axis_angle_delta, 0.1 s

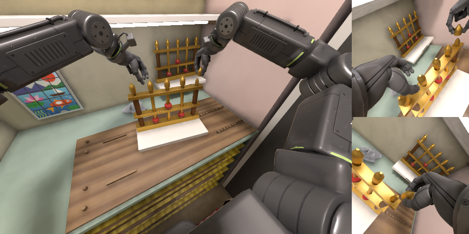R 533 -372 294, 0 -1 -100, 100 -3 0, 17, tips 13 25 104, 20 55 105, 5 54 105, -8 36 47, -18 35 43. L 572 -131 296, -15 -29 -95, -87 50 -2, 32, tips 13 -17 104, 19 -61 106, 5 -62 105, -8 -34 55, -18 -33 50. Base. Camera 128 -40 490, 66 -34 -67, -46 -89 0

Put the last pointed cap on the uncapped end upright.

right position: -0.5 1.5 0.2; rotation: 0.23 -0.07 0.97 1.7; gripper: 0.2; thumb: -0.1 0.9 -0.2; index: -0.1 -0.5 -0.1; middle: 0.1 -0.5 -0.2; ring: 0.0 0.1 -0.1; little: 0.1 -0.1 0.1
left position: 0.0 0.0 0.0; gripper: 3.2; thumb: 0.0 0.0 0.0; index: 0.0 0.0 0.0; middle: 0.0 0.0 0.0; ring: 0.0 0.0 0.0; little: 0.0 0.0 0.0
base: 0.0 0.0 0.0
